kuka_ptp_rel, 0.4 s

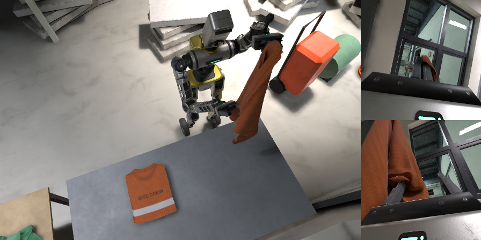R joints 37 2 -24 108 -76 -21 -104, 549 -97 1368, 67 6 74, 9 -100 0, 86. L joints 151 0 -112 40 -125 29 -105, 546 8 1770, 85 -18 50, -21 -98 0, 3. Torso joints 484. Base. Camera 1018 -526 2430, -44 13 -89, 35 94 -4

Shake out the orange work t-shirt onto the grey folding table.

R: PTP_REL {A1 2.34, A2 2.01, A3 1.70, A4 -3.25, A5 -17.90, A6 2.77, A7 22.47}
L: PTP_REL {A1 -0.01, A2 -0.05, A3 0.00, A4 -0.04, A5 0.02, A6 0.00, A7 -0.03}
L: GRIP(0.0)
